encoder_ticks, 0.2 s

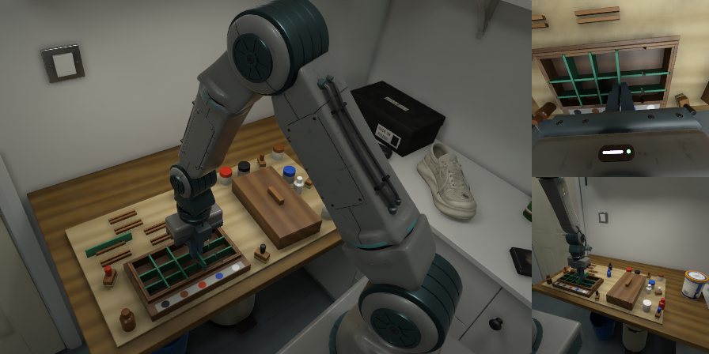R joints -13 37 -4 121 6 22 11, 480 74 63, 1 0 -100, -11 -99 0, 2. Torso joints 566. Base. Camera -8 389 787, 52 -55 -65, -67 -74 9
1901,2470,2007,3425,2117,2294,2168,2,566,0,0,2048

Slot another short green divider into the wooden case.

1904,2492,2011,3422,2119,2276,2166,0,566,0,0,2048
